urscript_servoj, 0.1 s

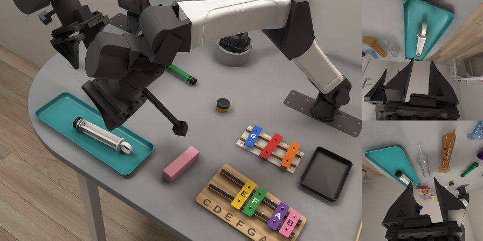R joints 3 5 104 67 57 -85, 365 -227 904, 3 54 -84, -100 1 -3, 52. L joints 34 46 47 63 64 -47, 470 -37 905, 6 -57 -82, 100 5 3, 40. Camera 865 327 1486, -60 -33 -73, -55 84 7
servoj([0.0594, 0.0879, 1.8155, 1.1628, 1.0014, -1.4860]) # right
rq_move(79) # right
servoj([0.6019, 0.7966, 0.8257, 1.0950, 1.1187, -0.8263]) # left
rq_move(118) # left

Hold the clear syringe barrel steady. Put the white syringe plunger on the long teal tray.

servoj([0.0492, 0.0877, 1.7982, 1.1984, 1.0012, -1.5011]) # right
servoj([0.5927, 0.7750, 0.8046, 1.1204, 1.1174, -0.8357]) # left
